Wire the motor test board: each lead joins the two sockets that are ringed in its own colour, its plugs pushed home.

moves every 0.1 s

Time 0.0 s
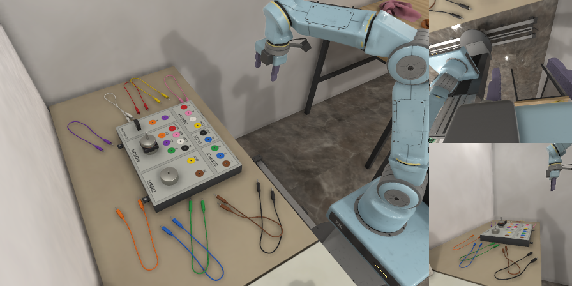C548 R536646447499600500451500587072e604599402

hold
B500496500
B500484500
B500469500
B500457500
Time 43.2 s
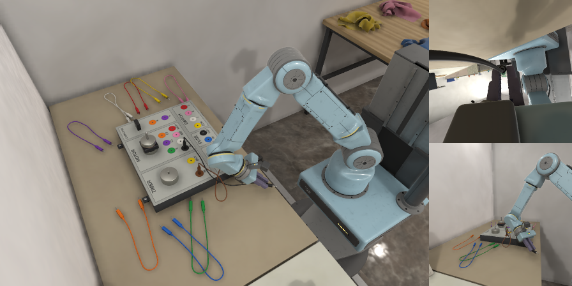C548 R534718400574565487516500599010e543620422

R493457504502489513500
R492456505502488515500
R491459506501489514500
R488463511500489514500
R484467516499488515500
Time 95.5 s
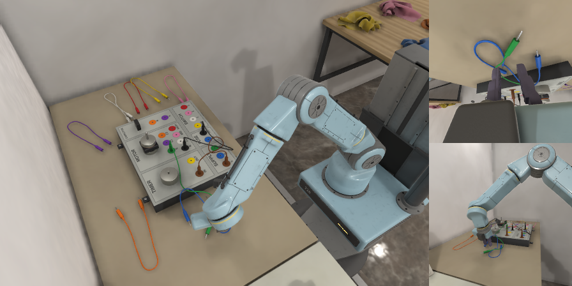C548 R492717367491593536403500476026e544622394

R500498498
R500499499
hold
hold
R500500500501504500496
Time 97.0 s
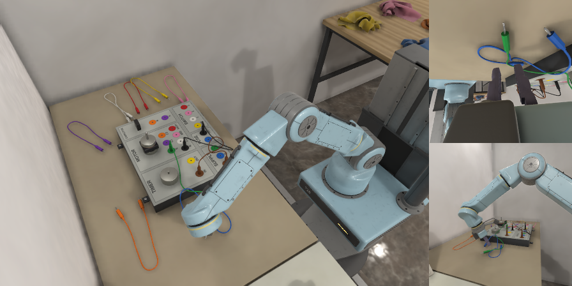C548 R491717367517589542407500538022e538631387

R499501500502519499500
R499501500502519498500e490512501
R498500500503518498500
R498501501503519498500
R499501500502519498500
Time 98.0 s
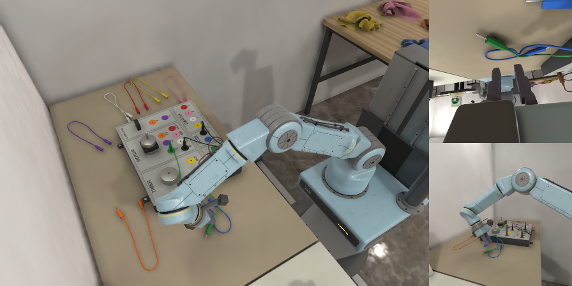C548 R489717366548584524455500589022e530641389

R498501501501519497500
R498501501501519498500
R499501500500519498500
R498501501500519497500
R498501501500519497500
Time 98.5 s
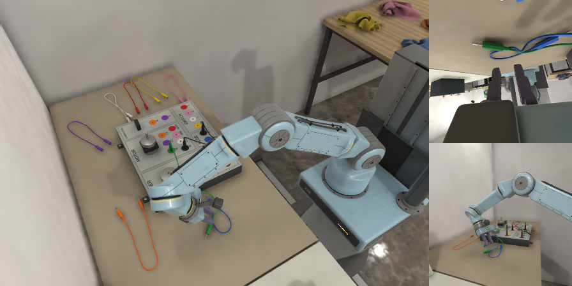C548 R488718367558581506490500599022e527644393

R498501501500519497500
R498500501500517498500
R498501501500511499500
hold
hold
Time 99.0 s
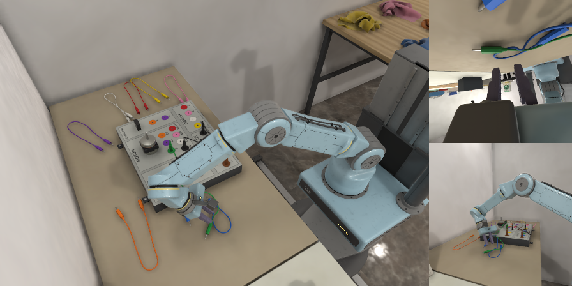C548 R487718367560579491514500599022e526644396

R500500500499508499500
R499501501499516498500
R498501502499519497500
R498501501499519497500
R499501501499519497500
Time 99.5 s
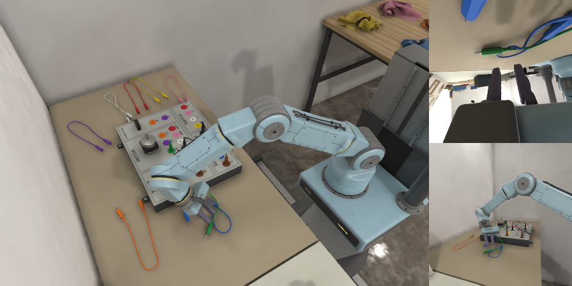C548 R487719368559577475539501592022e526642400

R498500501498519498500
R498500501498519498500
R499500502498519498500
R499501502498519498500
R498501502498519498500
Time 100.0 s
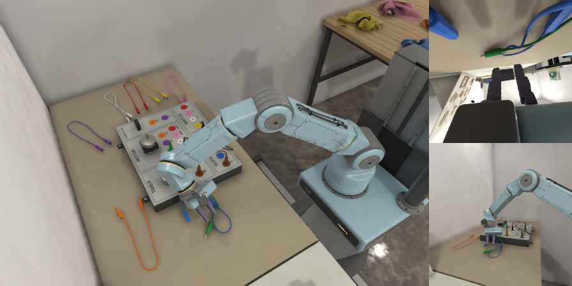C548 R486719368549573452569501573022e528638404

R498501502498519498500
R499501502498518498500
R499501501498519498500
R499501501498519499500
R499501502497519499500
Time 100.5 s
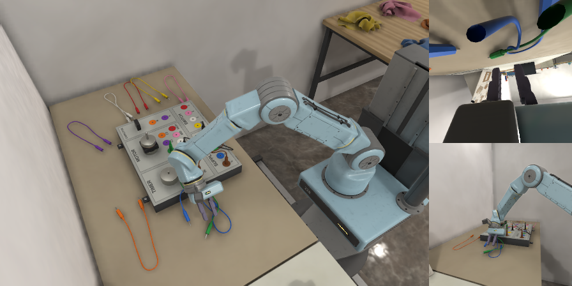C548 R485720369531569435590501543022e532633407

R499500502497519499500
R499501502497519499500
R499500502498519500500
R499501502498518500500
R500501502497519500500
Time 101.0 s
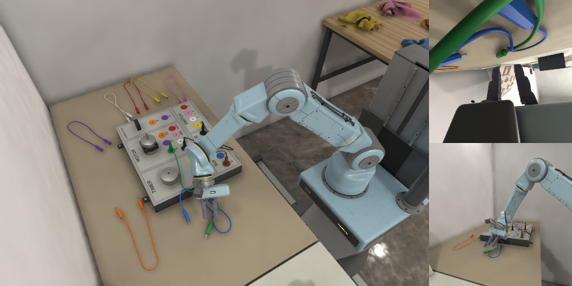C548 R484720370506565424600501509022e536627408

R500501502497519500500
R500500502497519500500
R500501501497519500500
R500501502498518500500
R500500501498514501500
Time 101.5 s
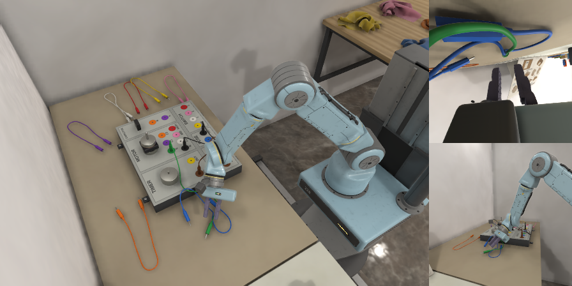C548 R484720371479561424596500474022e541622408

R500500501498510501500
R500501501499506500500
hold
hold
hold
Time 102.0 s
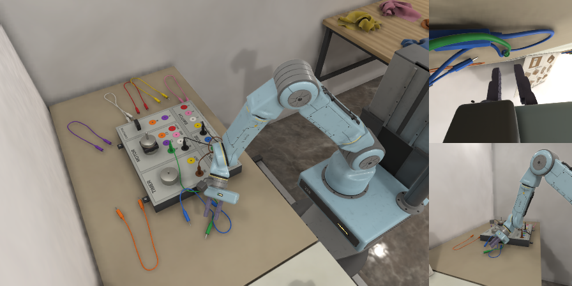C548 R484721371471560425593500464022e542622407

R499503493500501501500
R499507488e496504496
R499512488500501500500
R498514492499502500500
R498513494
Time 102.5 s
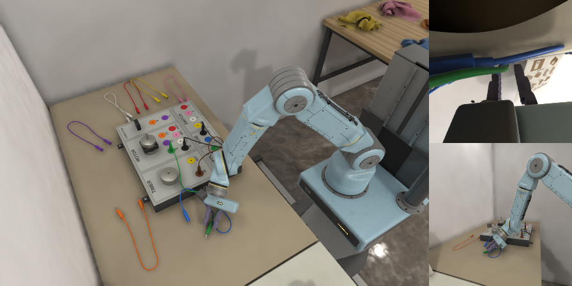C548 R483726366469559425592500462022e539624405

R499508497
hold
hold
R500500500500500500478
hold
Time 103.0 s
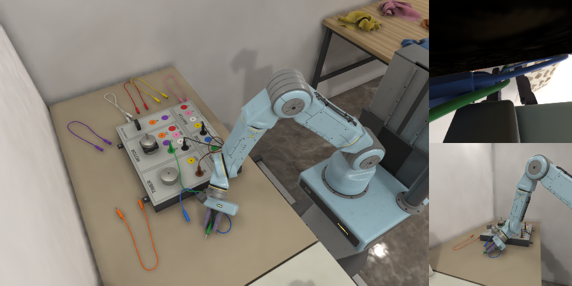C548 R483727366469559425592501462020e538626404

hold
hold
hold
hold
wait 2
R500496500
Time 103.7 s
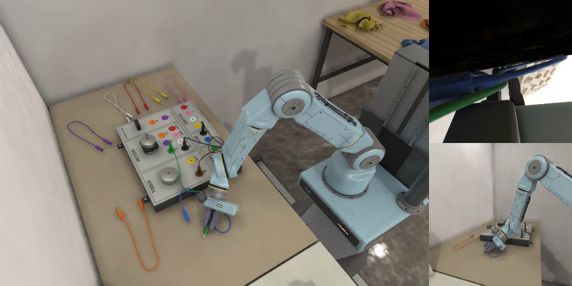C548 R483727366469559425592501462011e538626404

R500490501500499500500
R500481503502496500500
R499474504504493499500
R498470505506489498500
R497469506508486498500
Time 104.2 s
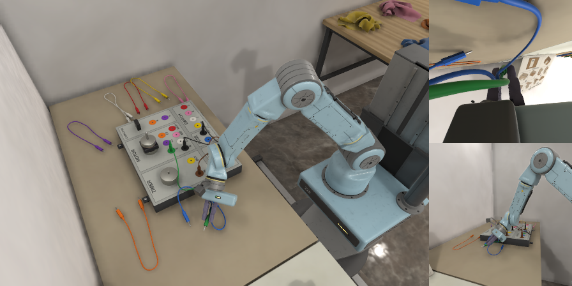C548 R483716367477563426596501472011e544620406

R496468506510484498500
R497468506510484498500
R498469508510484499500
R498469509510484500500
R499472511510484500500
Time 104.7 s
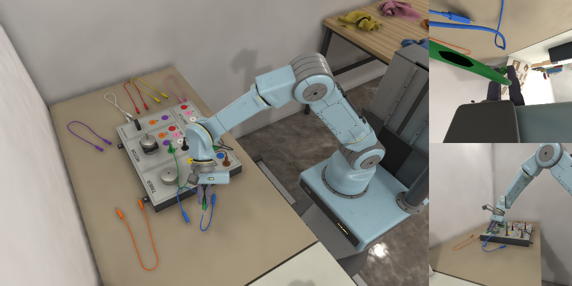C548 R482699372500577436600502501011e550615405

R500475515510483500500
R502478519509483501500
R503482521509484502500
R504485523509484502500
R504488524509484503500
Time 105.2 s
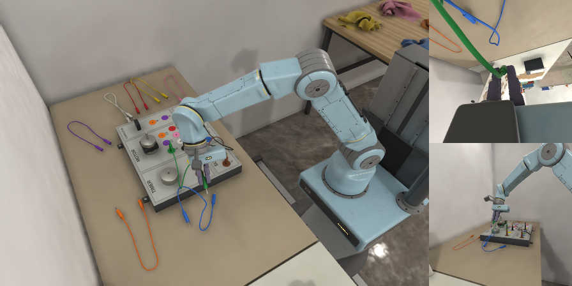C548 R483687382515587453595501532011e551614407

R504491525509484504500
R506492524509484504500
R506493525509483504500
R506495526509483505500
R506497526508484506500
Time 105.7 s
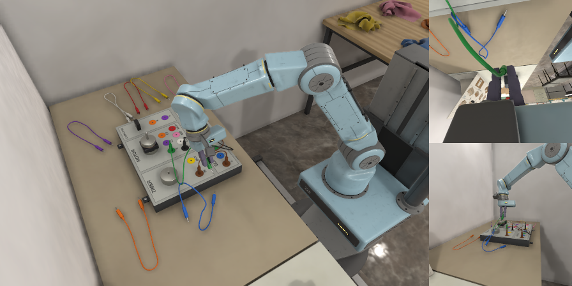C548 R486683396518595474580501560011e554612410

R507497525508484506500
R507497525507484506500
R507499525507484507500
R508499526506484508500
R509500525506484508500
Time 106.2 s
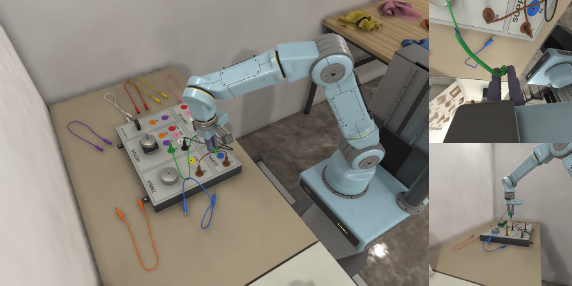C548 R489682410511599491559501581011e561607413

R509501526506484508500
R509501525505484508500
R509503526504484509500
R510505526504484509500
R510507525503484509500
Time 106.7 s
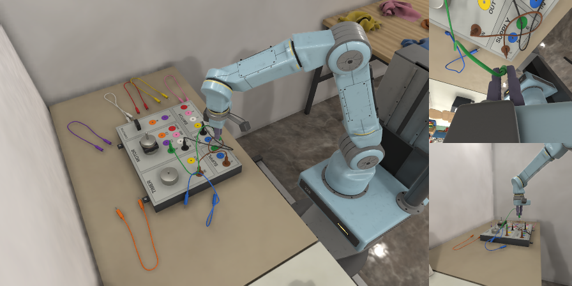C548 R494684424496600501531501595011e571602417

R510508524502484509500
R510513523502484510500
R509517520502485510500
R508522517501484510500
R507525512500484509500
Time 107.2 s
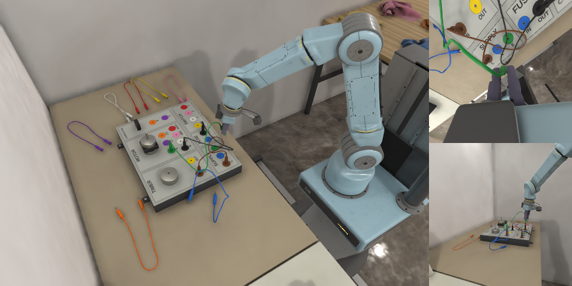C548 R499692436477597500501501600011e578599422

R506527509500484509500
R505528508499484510500
R502527506498485509500
R499525504498485508500
R490517502498485509500
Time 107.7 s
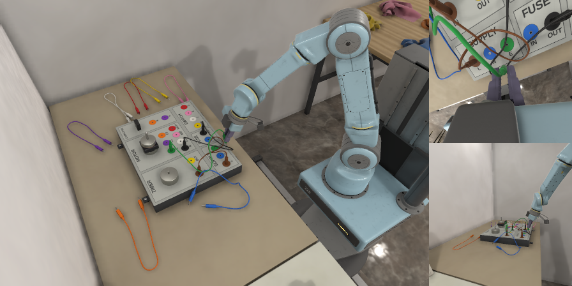C548 R501707439463592489471500596011e575602433

R480508502497485509500
R479503501497486508500
R484500501497490506500
R491499501498494503500
R495500500
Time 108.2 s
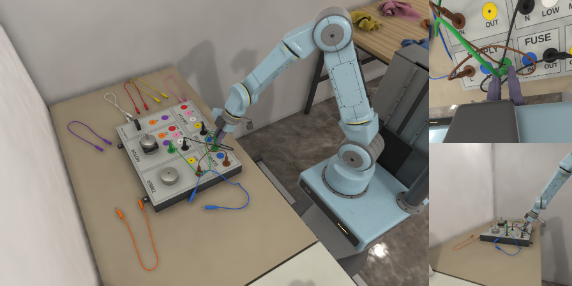C548 R492709440456586476452500588011e571607447

hold
hold
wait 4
R499500500500500501500
R498501500
R499503500
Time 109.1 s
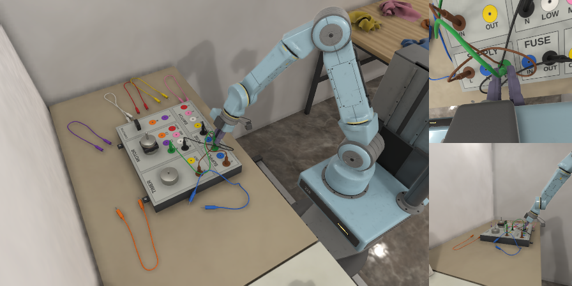C548 R491709440455586476452500588011e571607448

R500504500
R500506500
R500506500
R500504500
hold
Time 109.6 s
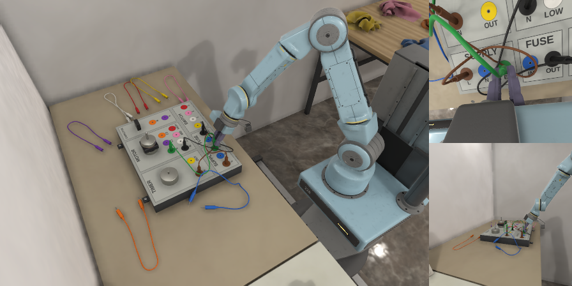C548 R491712440455586476451500587011e569608450

hold
hold
R500496500
R499491500
R496493500
R492499500
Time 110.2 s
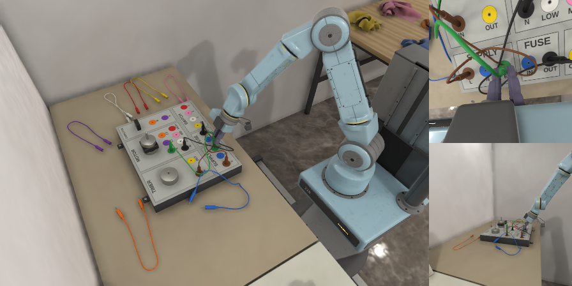C548 R491710440455586476452500588011e570607448

R486501500
R483500499
R481500498
R482500500
hold
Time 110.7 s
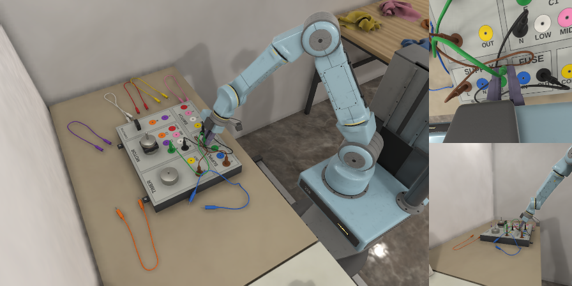C548 R482710440455586476451500587011e564610447

R501499500
R510497500
R516497500
R519497501
R518497501
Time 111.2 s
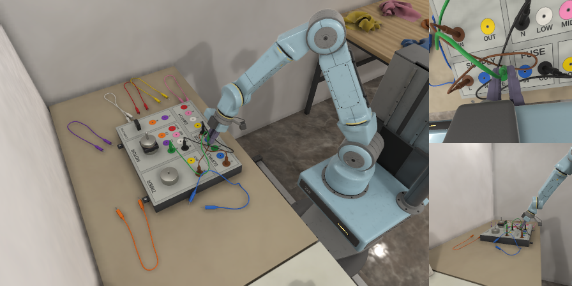C548 R487709440455586476452499587011e568608447

R513497501
R508498500
R504500500
hold
hold
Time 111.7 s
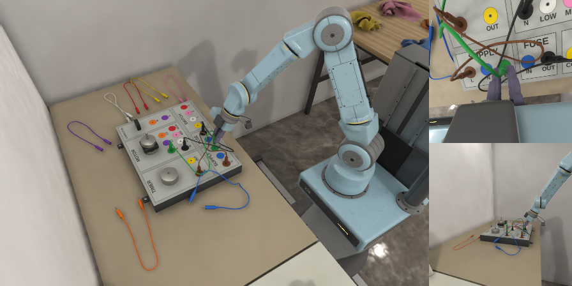C548 R491708440455586476452500587011e571606447

hold
hold
R500503500499500501500
R500506500499500502500
R500507500
R500506499500500501500
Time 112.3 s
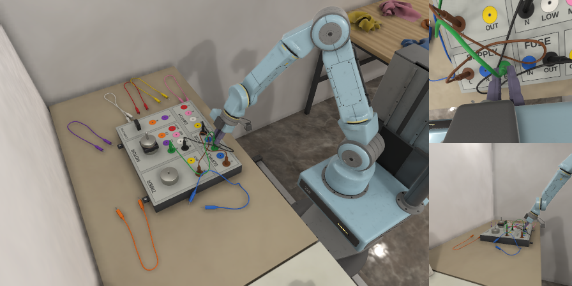C548 R491710440454585475451499587011e571608450

R501506500
R501506500
R500504500
R500502500
hold
hold
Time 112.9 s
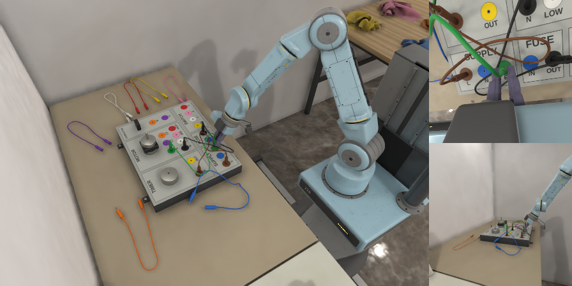C548 R491712440453585475452499587011e570609452

R500507500
R500513500
R500513500499500499500
R500509500
R500506500
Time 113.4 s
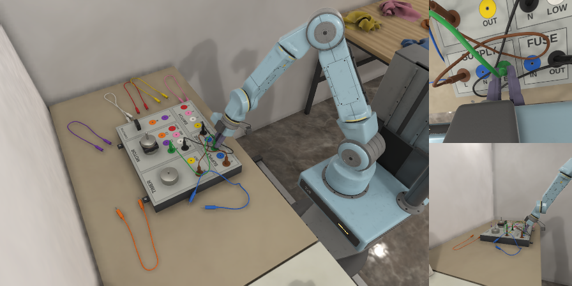C548 R491715440453584474451499587011e569611455

R500503500
R500502500
hold
hold
R500502500501500500510
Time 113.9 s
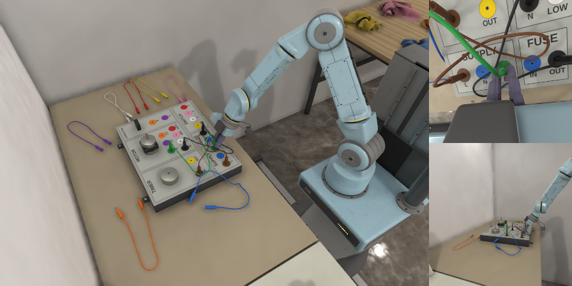C548 R491715440453585474452500587011e569610455

R500502500501500500509
hold
hold
hold
hold
R502495500
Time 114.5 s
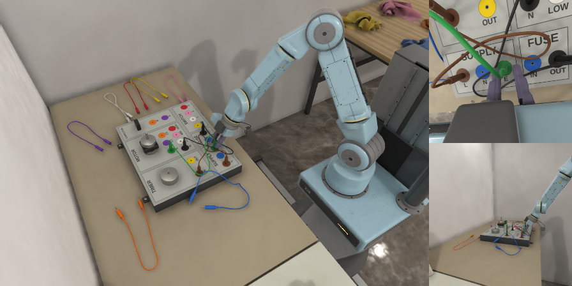C548 R491715440453585475451499587020e569610454

R505489501500500499500
R509479502502500496500
R511471502504500493500
R510467501506500490500
R509468503507500487500
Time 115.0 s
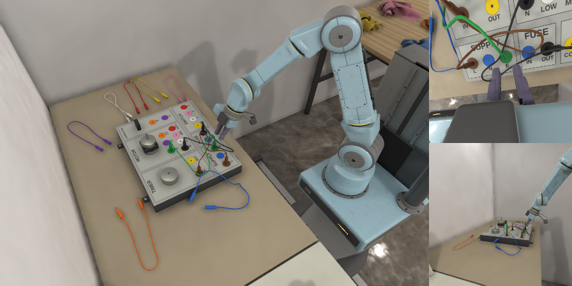C548 R496703441462590479451499587020e575603439

R507466503508500485500
R507466503509500484500
R505473503508500486500
R503482502506500489500
R501491501503500494500
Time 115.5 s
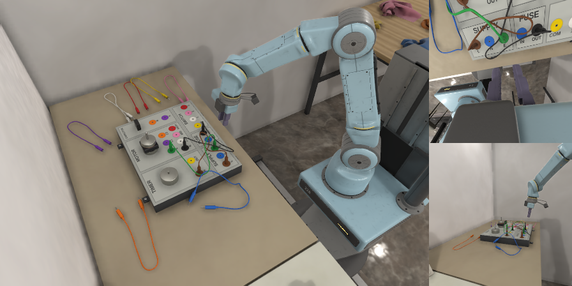C548 R500687442486599493452499587020e577600429

hold
R500500500500500499500
hold
hold
hold
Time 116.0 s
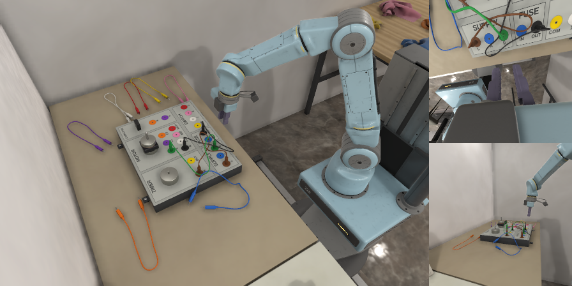C548 R500687442488599494452500588020e577600429

B500507500
B500521500
B500536500
B500545500
B500546500
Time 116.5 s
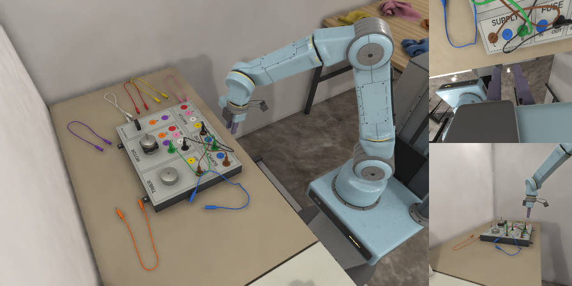C548 R507687429488599494452500588020e583600418

B500540500
B500527500
B500510500
hold
hold
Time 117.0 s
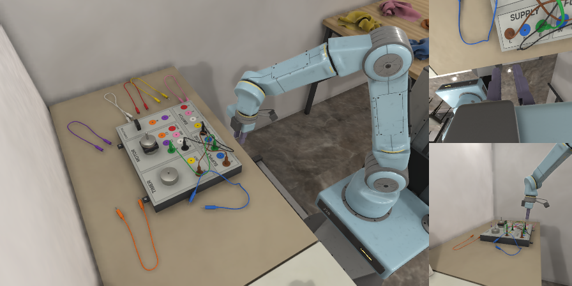C548 R512687420488599494452500588020e589600407

hold
hold
hold
R499498499500500500503
R497497498
R493498494499504499500
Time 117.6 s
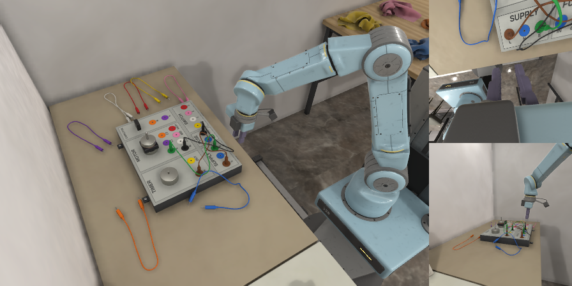C548 R511686420488599494452500588023e589600407

R489499490499508498500
R486499487498512496500
R485500487497516495500
R485501488496518495500
R485501487496518495500
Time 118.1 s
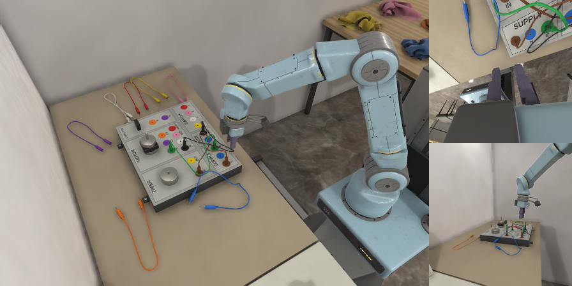C548 R504686414493599491475507597023e581603406

R486501487496517496500
R485501487496517496500
R486501488495517496500
R485501488495517496500
R485501488495517497500
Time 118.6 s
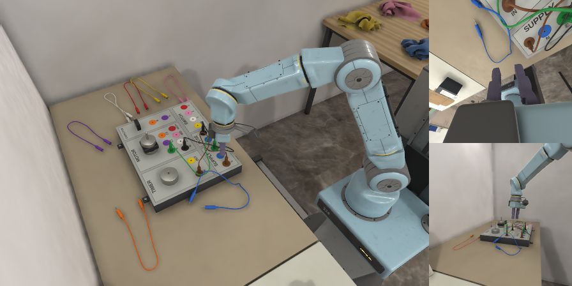C548 R496686407497599484507516598023e573607404

R485502488494517498500
R486502488494517498500
R486502488494517498500
R486503488494517498500
R486504489494516499500
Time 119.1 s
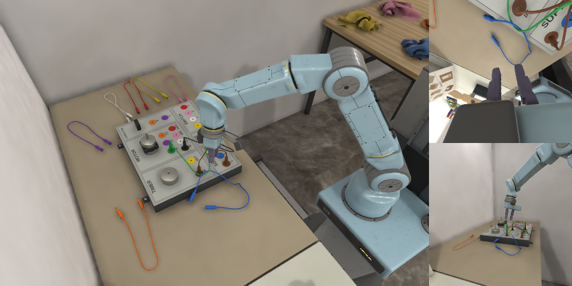C548 R488687400495597475539525589023e567611403

R486505489494516500500
R486506489494516500500
R487508490494517500500
R488510490494517501500
R490511491494516501500
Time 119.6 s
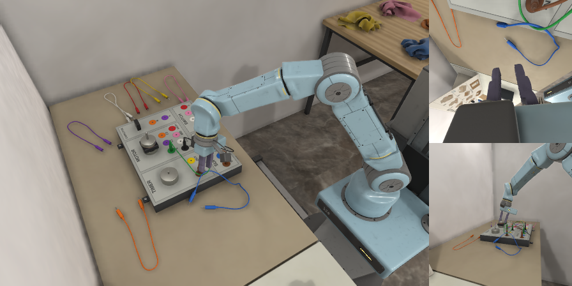C548 R481691394486593467564534569023e563614401

R491512492494516501500
R491514494494516502500
R493515495495516503500
R494516496495517503500
R495516495494516503500
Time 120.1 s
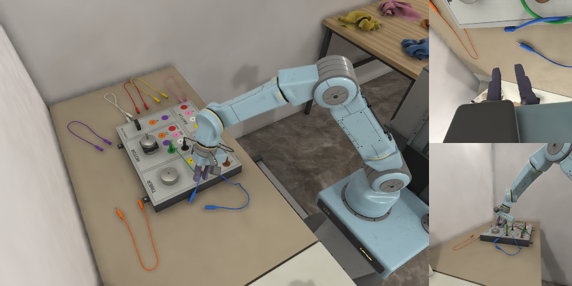C548 R477699391472589463580543542023e562615400

R495517496495516503500
R495517498495516503500
R495517498496516504500
R495517500496515505500
R496517501496515505500
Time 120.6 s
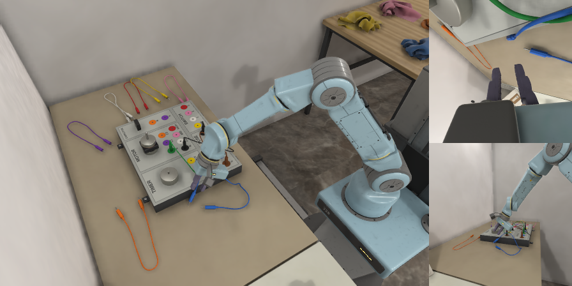C548 R474708389455583466585551513023e560616401

R497516504497515504500
R498512504498513504500
R499509504498509503500
R500505503499505501500
R499502501
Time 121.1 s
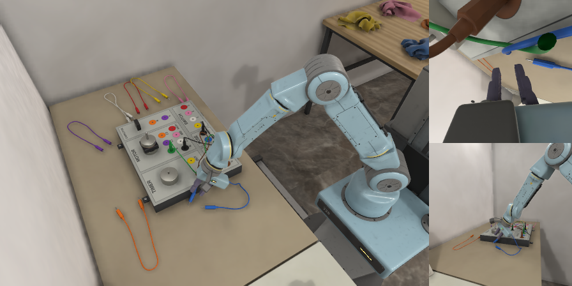C548 R473714391444579473583556493023e559617406

hold
hold
hold
R499506497500499500500
R498513495
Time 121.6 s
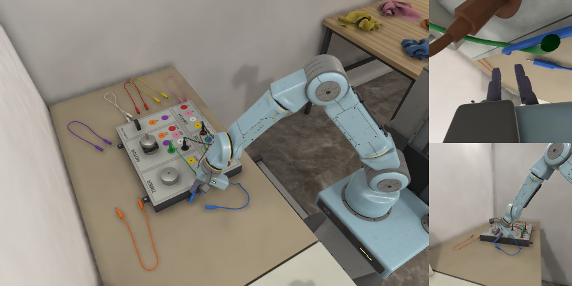C548 R472715391445579472583556494023e558618407

R495517499499499499500
R493516503
R493512505
R496507503
R499503501
